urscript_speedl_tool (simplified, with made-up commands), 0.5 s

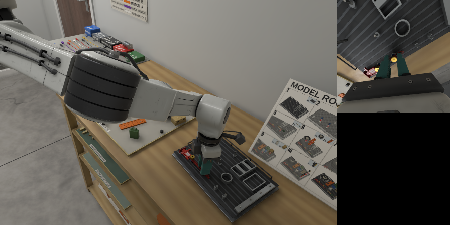R 133 594 501, 0 100 0, 14 0 -99, 22. Base. Camera 649, 2 60 80, 100 -3 0

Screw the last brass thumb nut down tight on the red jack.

speedl(in_tool([-0.001, -0.001, 0.001, 0.00, 0.00, -1.12]), a=5)
rq_move(255)
set_base([0.000, 0.000, 0.000])
